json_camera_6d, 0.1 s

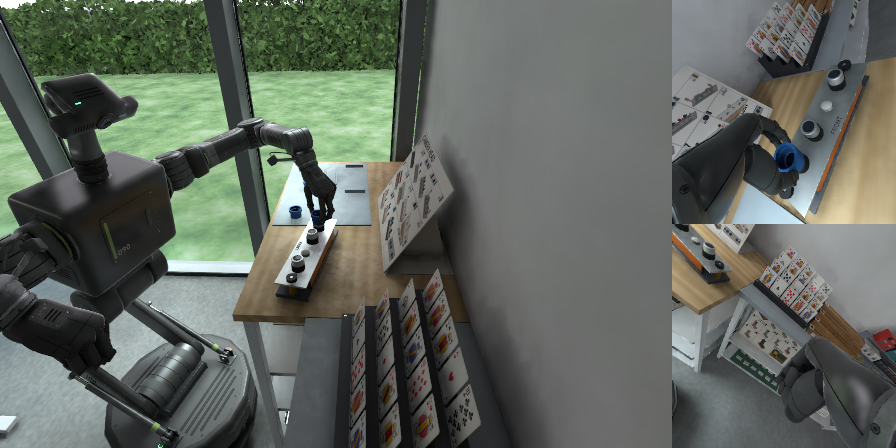R -388 222 567, 2 83 55, 100 -2 -1, 0, tips 21 44 80, 17 48 125, 6 43 74, -10 40 66, -22 39 59. L -53 -30 1038, 1 84 54, -66 -40 64, 38, tips 15 -19 124, 24 -71 125, 6 -72 125, -10 -42 56, -22 -42 51. Base. Camera 654, -3 -83 -55
{"right": {"position": [-0.388, 0.222, 0.567], "rotation": [0.002, -0.553, 0.833, 1.000, -0.019, -0.015], "gripper": 0.000, "thumb": [0.021, 0.044, 0.080], "index": [0.017, 0.048, 0.125], "middle": [0.006, 0.043, 0.074], "ring": [-0.010, 0.040, 0.066], "little": [-0.022, 0.039, 0.059]}, "left": {"position": [-0.053, -0.030, 1.038], "rotation": [-0.754, 0.359, -0.550, -0.656, -0.405, 0.637], "gripper": 0.038, "thumb": [0.015, -0.019, 0.124], "index": [0.024, -0.071, 0.125], "middle": [0.006, -0.072, 0.125], "ring": [-0.010, -0.042, 0.056], "little": [-0.022, -0.042, 0.051]}, "base": [0.000, 0.000, 0.000]}

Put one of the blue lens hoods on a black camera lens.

{"right": {"position": [-0.388, 0.222, 0.567], "rotation": [0.002, -0.553, 0.833, 1.000, -0.019, -0.015], "gripper": 0.000, "thumb": [0.021, 0.044, 0.080], "index": [0.017, 0.048, 0.125], "middle": [0.006, 0.043, 0.075], "ring": [-0.010, 0.040, 0.066], "little": [-0.022, 0.039, 0.059]}, "left": {"position": [-0.053, -0.023, 1.043], "rotation": [-0.754, 0.359, -0.550, -0.657, -0.404, 0.637], "gripper": 0.023, "thumb": [0.017, -0.040, 0.119], "index": [0.023, -0.062, 0.123], "middle": [0.006, -0.062, 0.122], "ring": [-0.010, -0.043, 0.056], "little": [-0.022, -0.042, 0.051]}, "base": [0.000, 0.000, 0.000]}
